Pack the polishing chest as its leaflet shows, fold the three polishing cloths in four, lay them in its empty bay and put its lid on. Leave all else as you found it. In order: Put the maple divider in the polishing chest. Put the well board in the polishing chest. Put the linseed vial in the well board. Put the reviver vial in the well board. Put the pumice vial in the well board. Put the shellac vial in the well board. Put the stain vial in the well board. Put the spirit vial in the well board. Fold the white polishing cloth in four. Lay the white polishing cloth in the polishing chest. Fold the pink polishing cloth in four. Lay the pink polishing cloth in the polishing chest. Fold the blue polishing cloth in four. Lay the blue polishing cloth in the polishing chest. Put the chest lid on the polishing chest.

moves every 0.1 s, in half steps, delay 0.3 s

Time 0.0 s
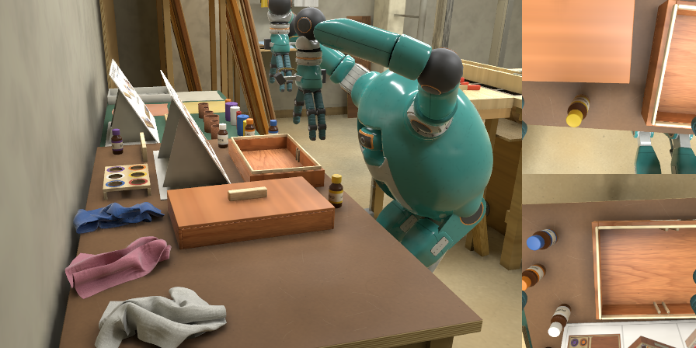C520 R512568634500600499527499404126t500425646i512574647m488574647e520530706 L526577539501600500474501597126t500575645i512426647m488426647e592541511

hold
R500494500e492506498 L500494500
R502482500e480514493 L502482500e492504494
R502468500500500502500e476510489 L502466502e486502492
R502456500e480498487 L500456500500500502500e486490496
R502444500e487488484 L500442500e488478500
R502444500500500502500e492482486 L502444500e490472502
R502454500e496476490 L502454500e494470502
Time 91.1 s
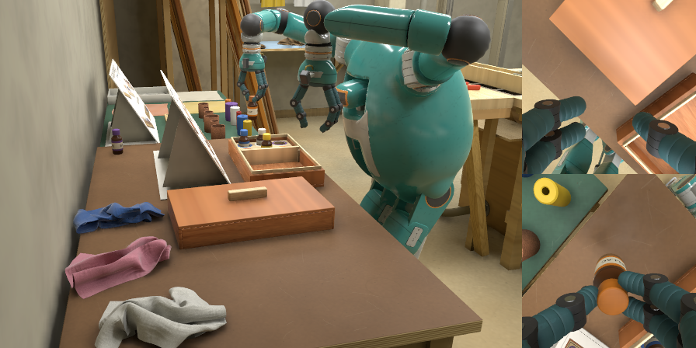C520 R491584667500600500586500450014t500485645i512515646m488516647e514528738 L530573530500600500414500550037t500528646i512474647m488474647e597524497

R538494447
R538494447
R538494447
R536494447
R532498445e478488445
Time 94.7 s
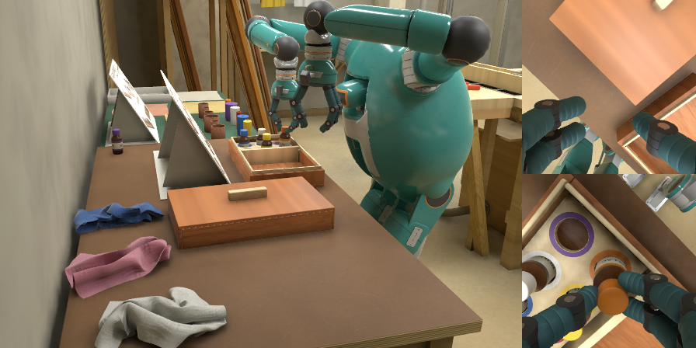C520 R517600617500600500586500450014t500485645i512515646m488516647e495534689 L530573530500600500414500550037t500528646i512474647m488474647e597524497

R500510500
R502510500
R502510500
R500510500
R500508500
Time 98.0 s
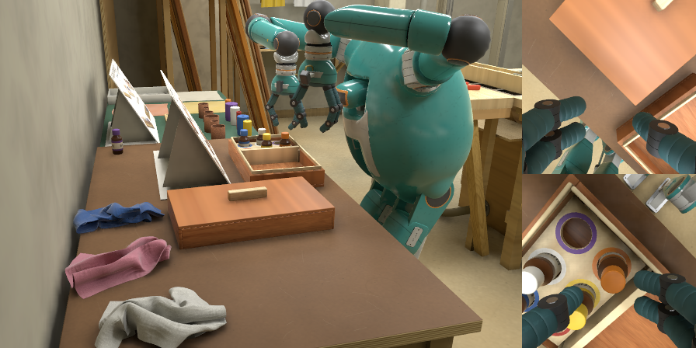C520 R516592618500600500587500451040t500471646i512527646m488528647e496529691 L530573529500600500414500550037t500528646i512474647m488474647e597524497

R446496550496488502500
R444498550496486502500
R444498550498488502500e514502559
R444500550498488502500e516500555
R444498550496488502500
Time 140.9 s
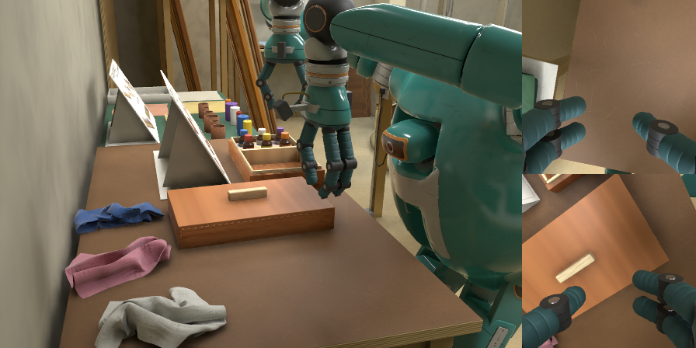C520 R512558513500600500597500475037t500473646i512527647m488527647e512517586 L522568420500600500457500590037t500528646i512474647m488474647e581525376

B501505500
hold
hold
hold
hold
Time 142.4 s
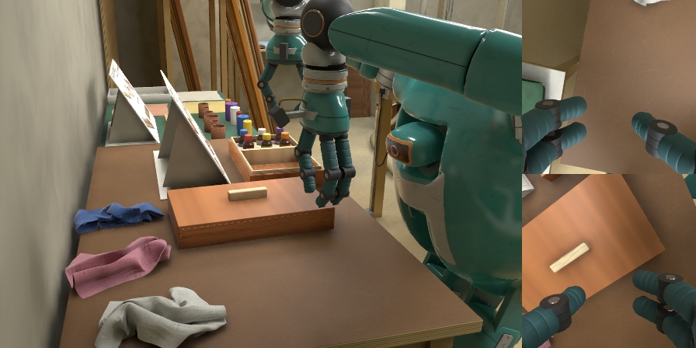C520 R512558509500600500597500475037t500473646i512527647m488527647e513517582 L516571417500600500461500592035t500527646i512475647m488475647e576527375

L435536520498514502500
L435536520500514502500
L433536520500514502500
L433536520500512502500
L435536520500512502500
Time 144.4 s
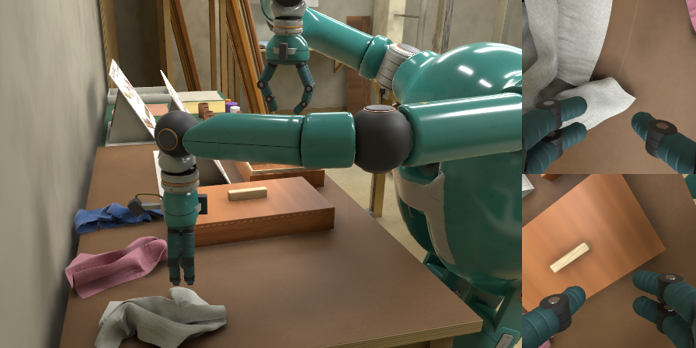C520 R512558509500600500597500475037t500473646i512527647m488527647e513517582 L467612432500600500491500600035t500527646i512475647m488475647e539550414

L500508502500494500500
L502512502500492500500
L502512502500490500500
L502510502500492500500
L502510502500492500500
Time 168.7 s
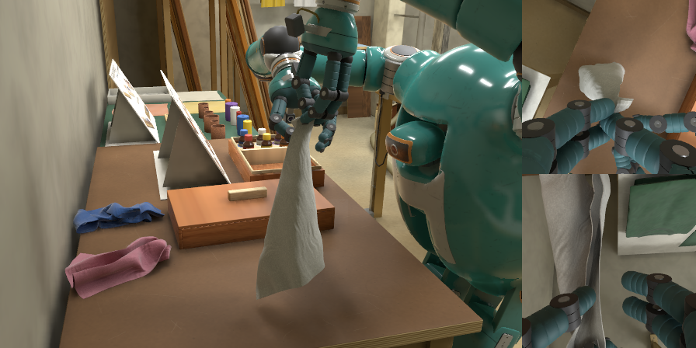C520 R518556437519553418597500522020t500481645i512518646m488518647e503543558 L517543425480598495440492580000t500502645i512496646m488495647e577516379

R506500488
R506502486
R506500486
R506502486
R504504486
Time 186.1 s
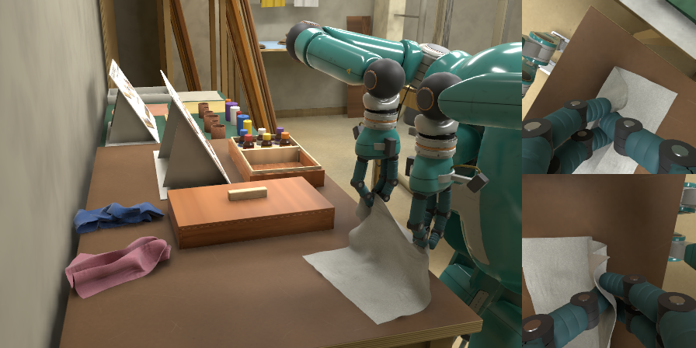C520 R554596471499600499592501538000t500495646i512501646m488503648e524529540 L566596429500600499430500429000t500501645i512494647m488498646e607529368

R486506496500494500500 L490506496500494500500
R478510493500490500500 L486512494500492500500
R472514491500486500500 L480516491500490500500
R468516489500484500500 L478518491498490500500
R466514489500484500500 L478518491498490500500
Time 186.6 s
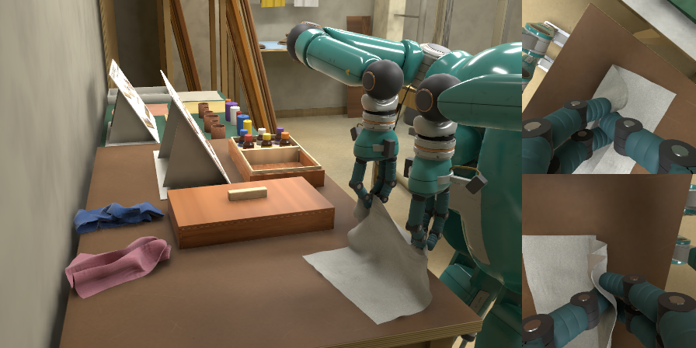C520 R551597470499600499591501542000t500495646i512501646m488503648e524530540 L564597429500600500433500426000t500501645i512493647m488498646e607530368

R468514489500486500500 L480520491500490500500
R470516489500486500500 L482520491500490500500
R472518489500484498500 L482520491500490500500
R472520491500484498500 L482520491500490500500
R472522491500484500500 L482522493498492500500
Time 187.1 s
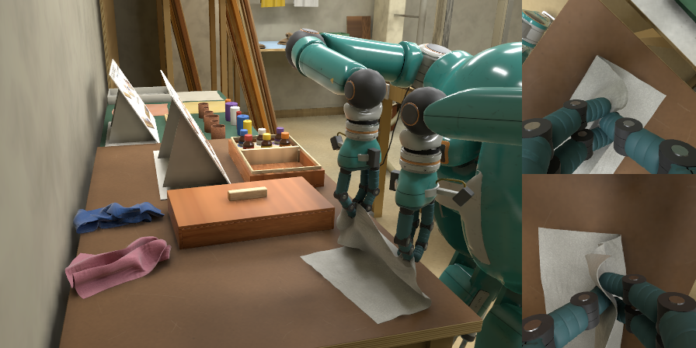C520 R543601467499600500584501554000t500495646i512500646m488503648e523534539 L558602427500600500440500420000t500501645i512493647m488499646e604533369

R472522491500486500500 L484524493498492500500
R474524491500486500500 L484524493500492500500
R476526491498486500500 L484524493500492500500
R478528491498486500500 L486524494500494500500
R476528493500486500500 L488526494500494500500
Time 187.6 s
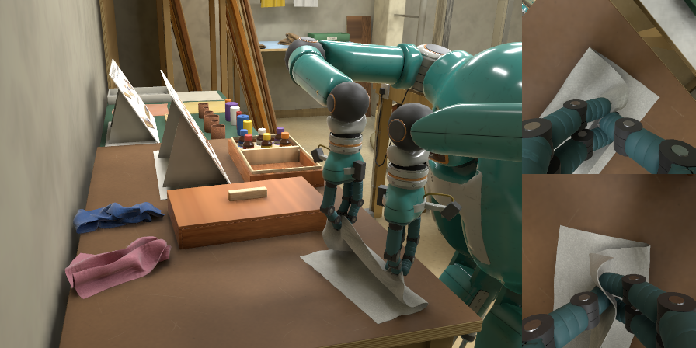C520 R536607464500600500576500565000t500495646i512500646m488503648e523539537 L554608426500600500448500415000t500501645i512493647m488499646e601536369

R476528493500486500500 L488526494500492500500
R478528491500486500500e502512492 L488526494498492498500
R478530491500486500500e502512492 L488526494498492498500
R478528493498486500500 L486524494500492500500
R482524495498490500500 L490522496
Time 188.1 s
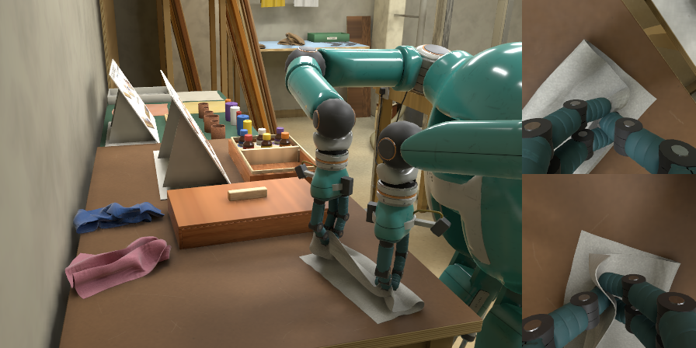C520 R530614461500600501567499575000t500495646i512500646m488503648e523543535 L550615425500600500454500411000t500501645i512493647m488499646e599540370

R486516496500492502500 L494514496500496500500
L496508496
R498504500
hold
hold
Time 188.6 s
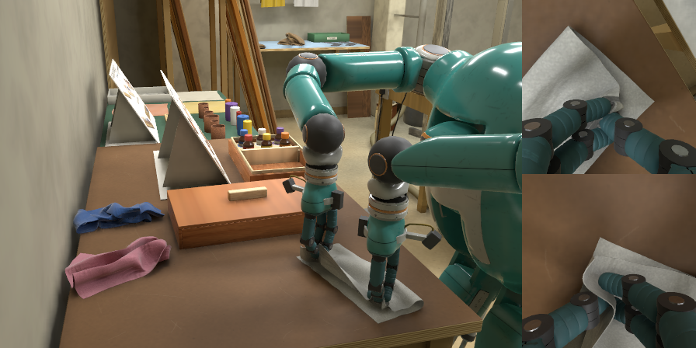C520 R526619460500600501560500580000t500495646i512500646m488503648e524546533 L547619424500600501458501409000t500501645i512493647m488499646e597543370

Rt500522486i500485491m500481489 Lt500480487i500518491m500514492
R500500500t500506494i500500497m500497495 L502500498t500496495i500505496m500499497
R500498500t500487499i500517500m500515498 L502498498t500515500i500489500m500483501
Rt500480501i500519501m500521500 Lt500521501i500485500m500483501
R500498500t500479501i500524501m500522500 L500496500t500524501i500482501m500478502
R500498500t500488501i500514501m500512501 Lt500514501i500489501m500487501
R500496500t500496500i500507500m500504500 Lt500506500i500495500m500493500
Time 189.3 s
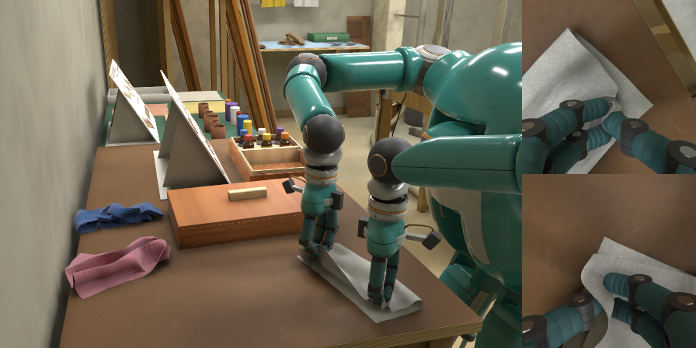C520 R526619460500600501560500580009t500486644i512511645m488513646e524546533 L548619424500600500458500409008t500512645i512486646m488488646e597543370

Rt500501500 L500498500t500499500
Rt500501500 L498496500t500499500
R500498500
R500496500 L500496500
R500492500 L500494500
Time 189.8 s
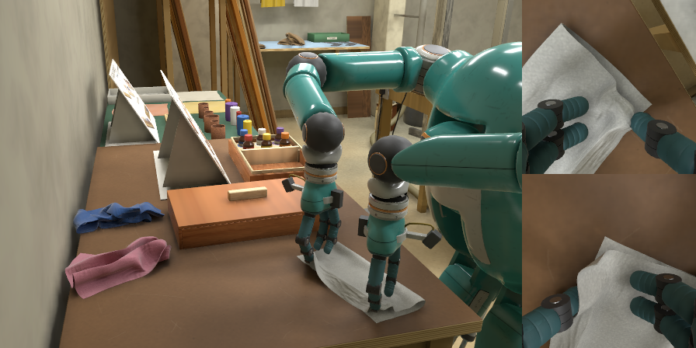C520 R526618460500600500560500580033t500475645i512524646m488524646e524546534 L548618424500600500458500409032t500525646i512476647m488476646e597542370

R500488500 L500488500
R500484500 L500484502
R500478500 L500478502e502482500
R500472500 L500474500
R500468500 L500468500
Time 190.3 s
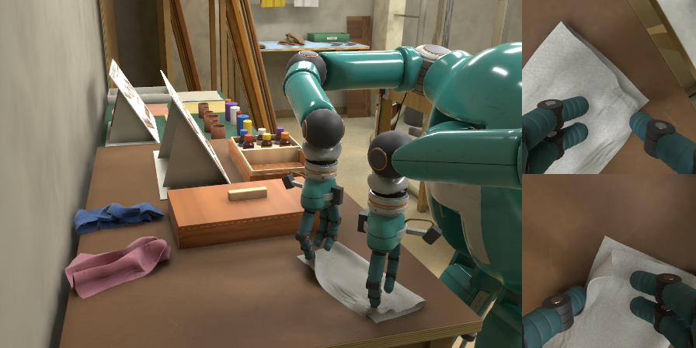C520 R526615460500600500560500580033t500475645i512524646m488524646e524545534 L547615424500600500458500409032t500525646i512476646m488476646e598541370

R500466500 L500464500
R500464500 L500462500
R500466500 L500466500
R500478500 L500480500
L500494500
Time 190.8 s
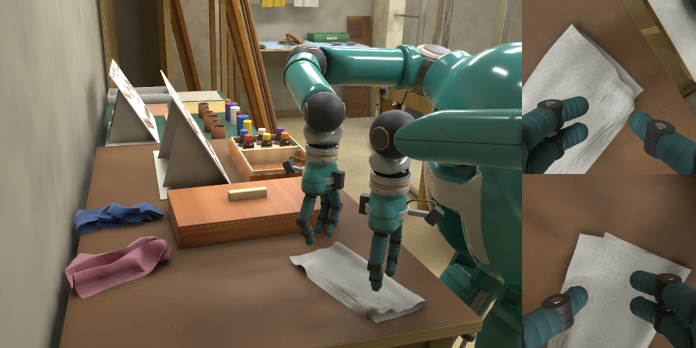C520 R526607460500600500560500580033t500475645i512524646m488524646e524540535 L548607424500600500458500409032t500525646i512476646m488476646e599536370

hold
hold
R504500496500508500500 L496498498
R506500490500516500500 L490498496
R510500486500526500500e504492486 L484496491
R515500485498532500500e504490486 L482494489
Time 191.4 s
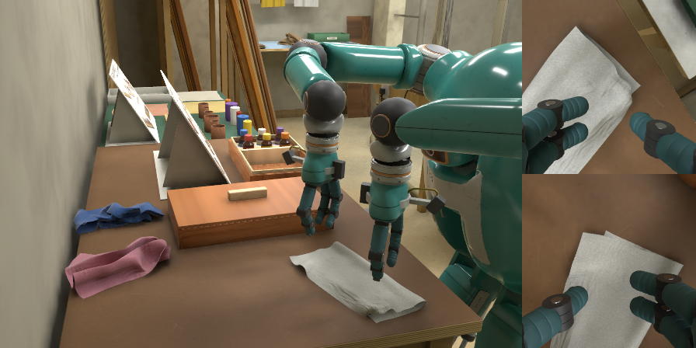C520 R526604460500600500562500579033t500475645i512524646m488524646e524539535 L547604424500600500458500409032t500525646i512476646m488476646e599535370

R517498485498536500500 L480494487
R517498483500536500500 L480494489
R515500483500536500500 L480494489
R517500483500536500500 L480494487
R517498483500536500500 L480494487
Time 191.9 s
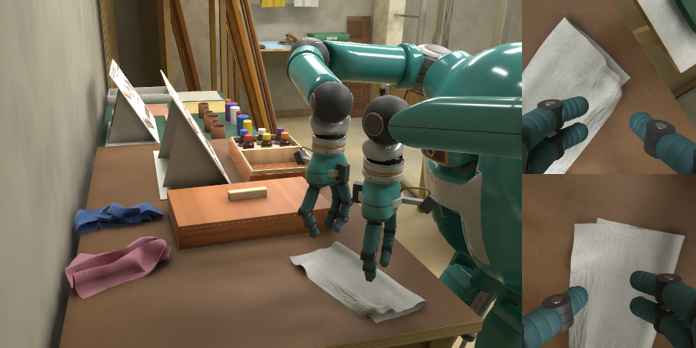C520 R530604456500600500582500557033t500475645i512524646m488524646e525537530 L543603421500600500458500409032t500525646i512476646m488476646e598535371

R517498483500536500500 L480494489
R515500485498536500500 L480494489
R515500485498536500500e509492484 L478494489
R517498483500536500500 L478494489
R517498483500536500500 L480494489
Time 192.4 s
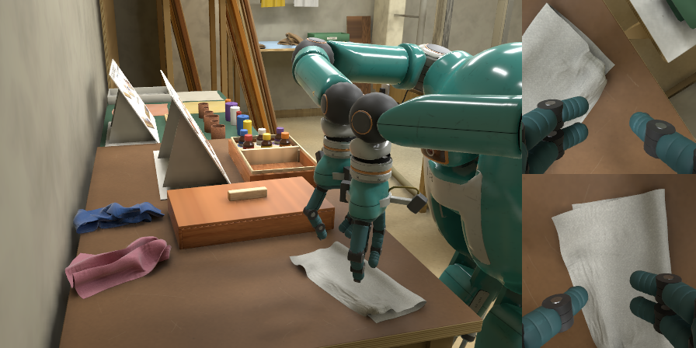C520 R534604451500600500596500526033t500475645i512524646m488524646e527537526 L537601418500600500458500409032t500525646i512476646m488476646e596535372

R517502485500536500500 L480496487
R515498483500536500500 L478494489
R515500483500536500500 L480494489
R515502483500536500500 L480496489
R517502481500536500500 L480494489
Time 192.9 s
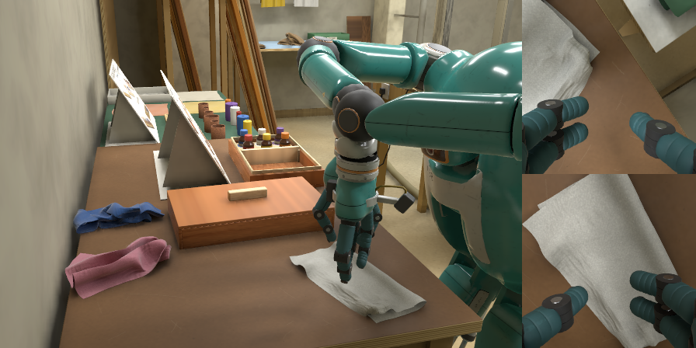C520 R539604447500600500600500492033t500475645i512524646m488524646e530536521 L531600415501600501458501409032t500525646i512476646m488476646e594535373

R517504481500536500500e511494478 L480494489
R515506481498536500500e511494478 L478494489
R515508479498536502500 L478496489
R515506477500536500500 L478492489498500502500
R515512477500536500500 L480496489
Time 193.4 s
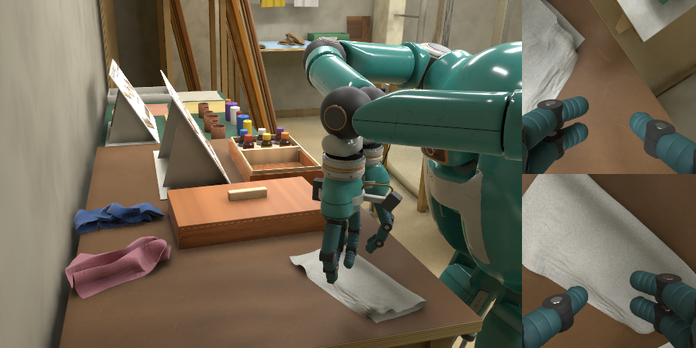C520 R543605442501600500593500462033t500475645i512524646m488524646e532536515 L527599412501600501458501409032t500525646i512476646m488476646e591536375

R515514475500536500500 L480496489
R515514475500536500500 L478496489
R515514475500536500500 L478494489
R515514475498536502500 L478494489
R515516475498536502500e521502475 L478496491
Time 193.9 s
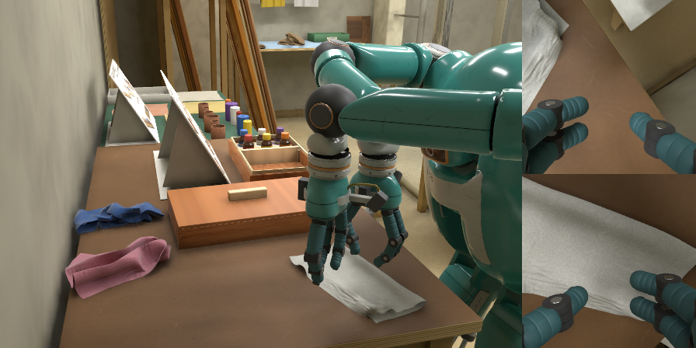C520 R547607436501600500575500433033t500475645i512524646m488524646e537538508 L521597409500600500458500409032t500525646i512476646m488476646e588536377

R513514474500534500500 L480498491
R513510478500528500500 L484498491
R509510484500520500500 L488500494
R504504492498510500500
hold
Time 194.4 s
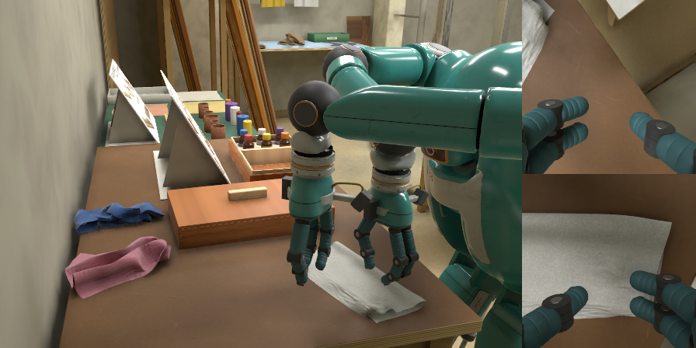C520 R551611429500600500549500413033t500475645i512524646m488524646e542539501 L515596407500600500458500409032t500525646i512476646m488476646e585536379

R500500500
R500500500500500500500 L500500500
R500502500
R500506500
R500510498
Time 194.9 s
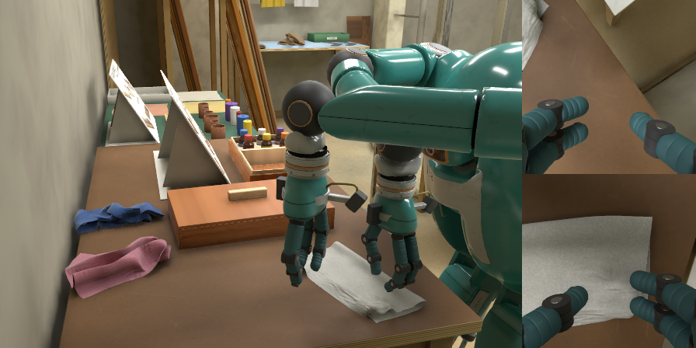C520 R552612427500600500543500410033t500475645i512524646m488524646e543540501 L514596406500600500458500409032t500525646i512476646m488476646e584536379

R502510498
R502510498
R502512498
R502512498
R502512498
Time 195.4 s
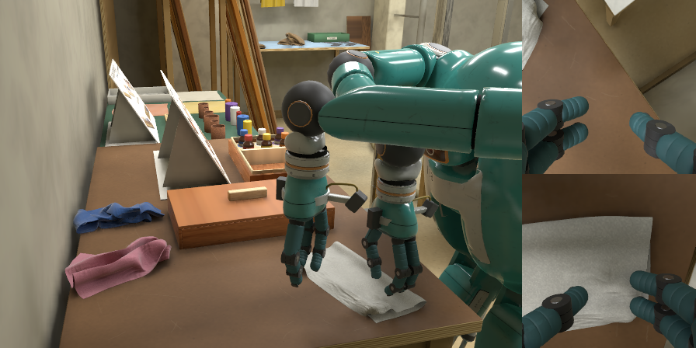C520 R552614427500600500543500410033t500475645i512524646m488524646e543541500 L514596406500600500458500409032t500525646i512476646m488476646e584536379

R502512498
R502510498
R502510498
R502512498
R500512500
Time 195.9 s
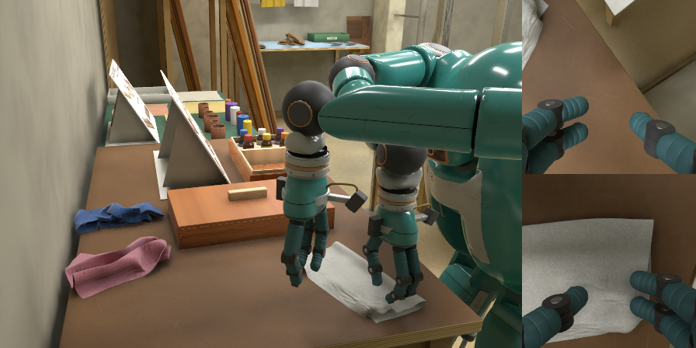C520 R553617426500600500543500410033t500475645i512524646m488524646e544543500 L514596406500600500458500409032t500525646i512476646m488476646e584536379

R500512500
R500512500
R500512500
R500510500
R500510500
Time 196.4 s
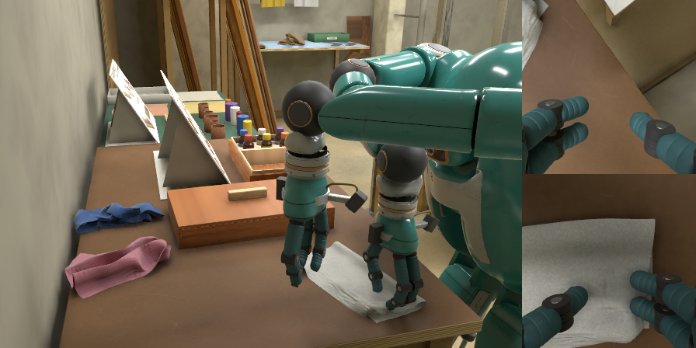C520 R553621426500600500543500409033t500475645i512524646m488524646e544546499 L514596406500600500458500409032t500525646i512476646m488476646e584536379

R500512500i500500501
R500500500i500500501
hold
Ri500500501
hold
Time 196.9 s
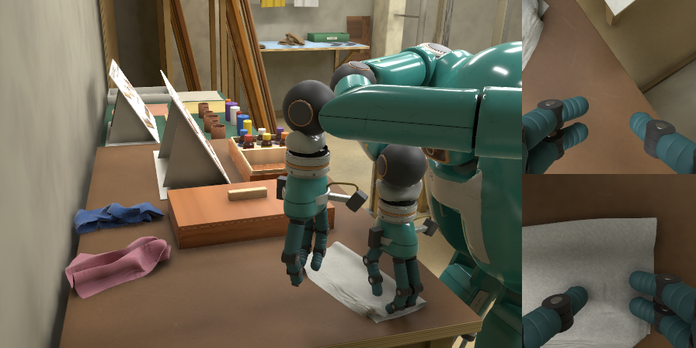C520 R553622426500600500542499409032t500475645i512524646m488524646e544546499 L514596406500600500458500409032t500525646i512476646m488476646e584536379

hold
hold
Rt500505500i500495500m500496500
hold
Rt500505500i500495500m500496500
Rt500505500i500495500m500496500
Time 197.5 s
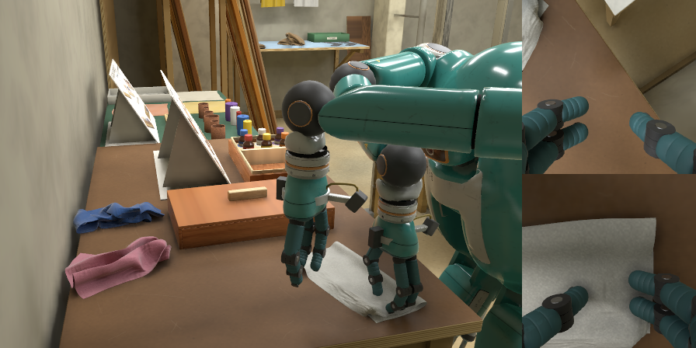C520 R553621426501600500542499409030t500476645i512523647m488523646e544546499 L514596406500600500458500409032t500525646i512476646m488476646e584536379

R498502502t500505500i500495500m500496500
R498504502t500505500i500495500m500496500
Rt500505500i500495500m500496500
R500504500t500505500i500495500m500496500
Rt500505500i500495500m500496500
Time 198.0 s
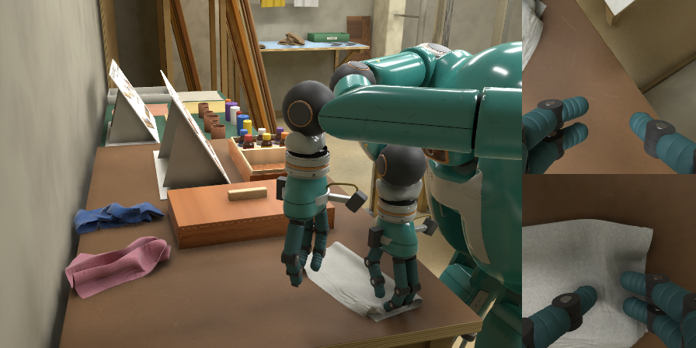C520 R553622426500600500543499409016t500483645i512515646m488517646e544546499 L514596406500600500458500409032t500525646i512476646m488476646e584536379

Rt500505500i500495500m500496500
Rt500505500i500495500m500496500
Rt500505500i500495500m500495500
Rt500505500i500495500m500495500
Rt500506500i500495500m500495500
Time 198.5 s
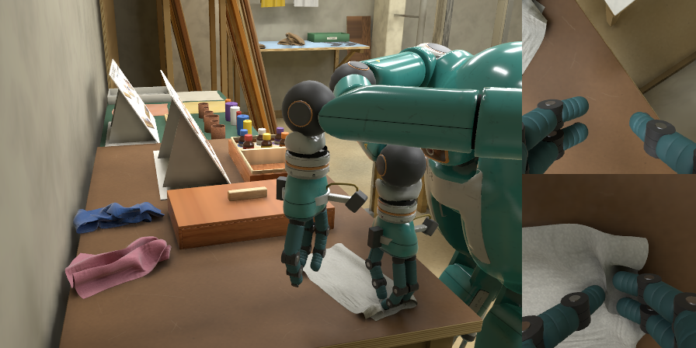C520 R553622426500600500542500409005t500489646i512510647m488512646e544546499 L514596406500600500458500409032t500525646i512476646m488476646e584536379

Rt500501500i500494500m500495500
Ri500498499m500495500
Rm500494500
R500504500t500501499m500494500
Rt500508497i500493498m500495498
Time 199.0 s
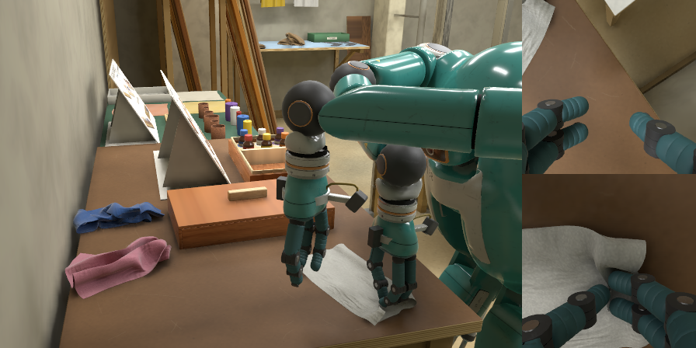C520 R553621426500600500542500409000t500491647i512507648m488506647e544546499 L514596406500600500458500409032t500525646i512476646m488476646e584536379

Rt500518491i500485494m500489494
Rt500526484i500479489m500484489
R500504500t500526484i500477488m500484490
hold
R500504502m500489493
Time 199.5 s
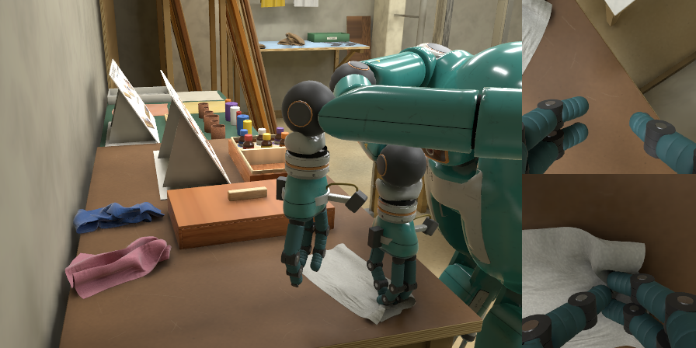C520 R553621426500600500542500409000t500495645i512507647m488498644e544546499 L514596406500600500458500409032t500525646i512476646m488476646e584536379

hold
R500506500
hold
R500504500
hold
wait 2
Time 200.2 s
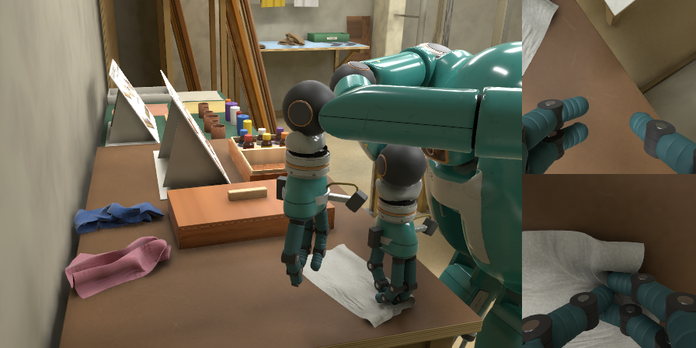C520 R553622426500600500542500409000t500495645i512507647m488496643e544546499 L514596406500600500458500409032t500525646i512476646m488476646e584536379

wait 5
R498498502
R498494506
R498486508
R496478508
R496474510502500502500
R496474510
R498476510
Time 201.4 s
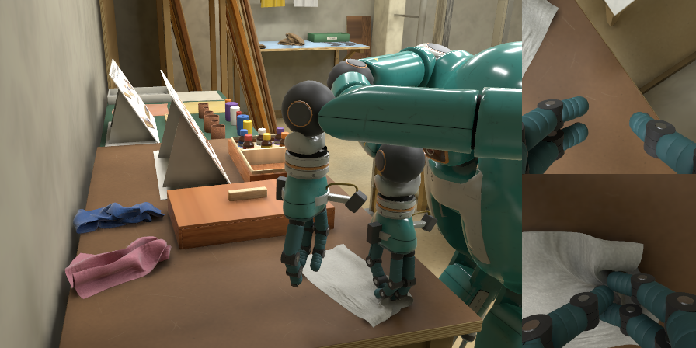C520 R552619428500600500543500409000t500495645i512507647m488496643e543545501 L514596406500600500458500409032t500525646i512476646m488476646e584536379

R498476510
R496480508
R498486504
R500494502
hold
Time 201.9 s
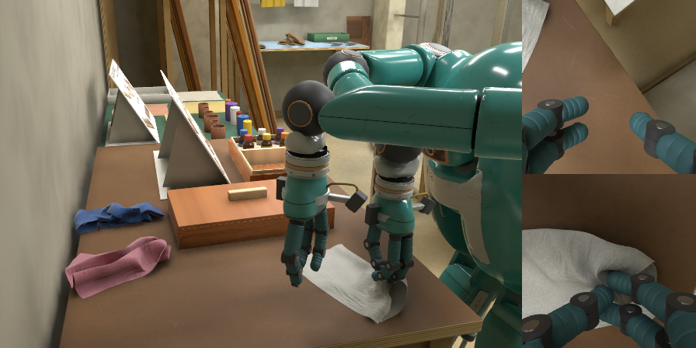C520 R551612430499600500543501409000t500495645i512507647m488496643e541540503 L514596406500600500458500409032t500525646i512476646m488476646e584536379

hold
R496492510
R491484518498502498500
R492488514
R498498506500500498500
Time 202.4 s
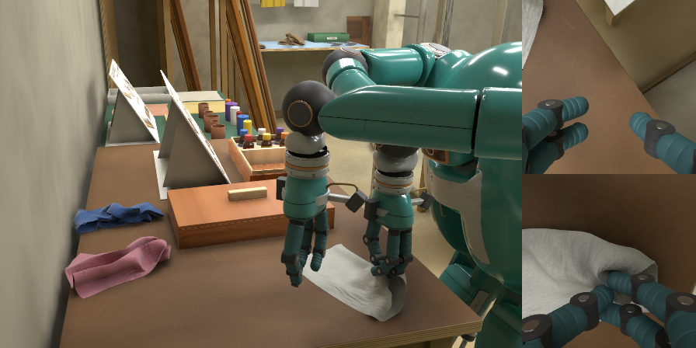C520 R551611431499600501543501410000t500495645i512507647m488496643e540540504 L514596406500600500458500409032t500525646i512476646m488476646e584536379

hold
R500500500
hold
R500502500
R502506496
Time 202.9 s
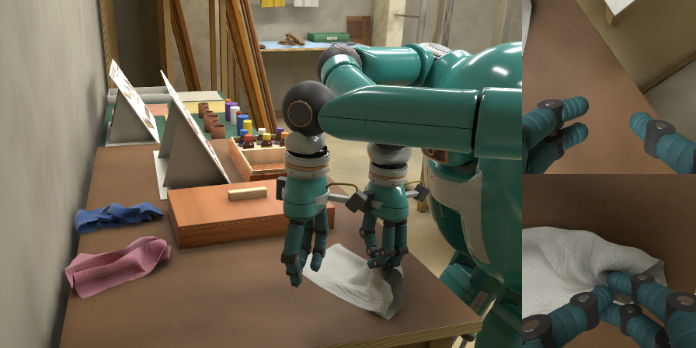C520 R550609433501600500542500409000t500495645i512507647m488496643e538539506 L514596406500600500458500409032t500525646i512476646m488476646e584536379

R506512492
R508518486
R511524482
R513526482500498502500
R513526482e517508481
R510522486
